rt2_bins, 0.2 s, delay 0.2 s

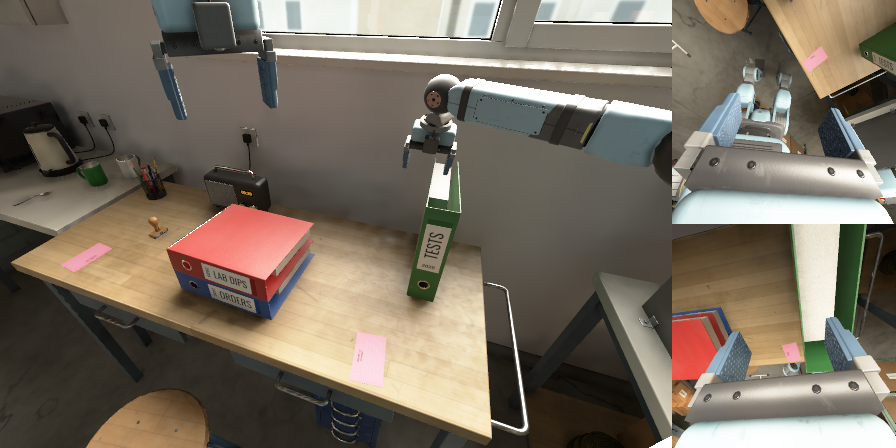R 667 -539 372, 12 -8 -99, -70 -72 -3, 90. L 537 -77 607, 0 0 -100, 0 -100 0, 94. Camera 145 -37 700, 72 -34 -60, -43 -90 0

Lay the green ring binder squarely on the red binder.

0 124 112 123 128 128 128 11 128 128 128 128 128 128 0
